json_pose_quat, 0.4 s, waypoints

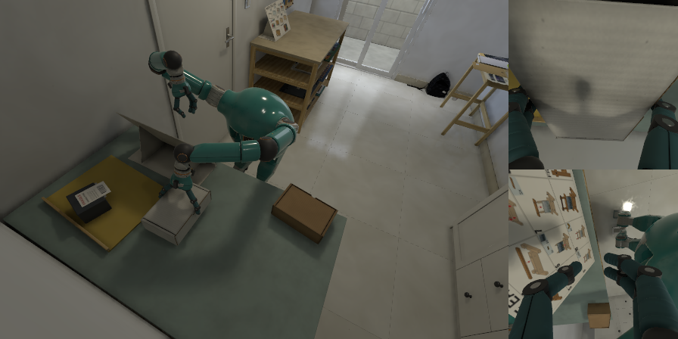R 361 -169 1103, 1 18 -98, -100 1 -1, 31, tips 0 -25 145, 12 24 147, -12 23 146. L 679 86 952, 34 6 -94, -18 98 0, 126, tips 0 86 138, 12 -88 138, -12 -86 139. Base. Camera 970 592 1794, -57 -34 -75, -58 81 7
{"right": {"position": [0.361, -0.169, 1.103], "rotation": [0.066, -0.703, 0.706, 0.060], "gripper": 0.031, "thumb": [0.000, -0.025, 0.145], "index": [0.012, 0.024, 0.147], "middle": [-0.012, 0.023, 0.146]}, "left": {"position": [0.679, 0.086, 0.952], "rotation": [0.173, -0.088, 0.981, 0.013], "gripper": 0.126, "thumb": [0.000, 0.086, 0.138], "index": [0.012, -0.088, 0.138], "middle": [-0.012, -0.086, 0.139]}, "base": [0.000, 0.000, 0.000]}

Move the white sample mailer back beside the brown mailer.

{"right": {"gripper": 0.032, "index": [0.012, 0.023, 0.146], "middle": [-0.012, 0.024, 0.147]}, "left": {"position": [0.638, 0.135, 0.954], "rotation": [0.173, 0.017, 0.985, -0.004], "thumb": [0.000, 0.079, 0.142], "index": [0.012, -0.082, 0.141], "middle": [-0.012, -0.080, 0.142]}}
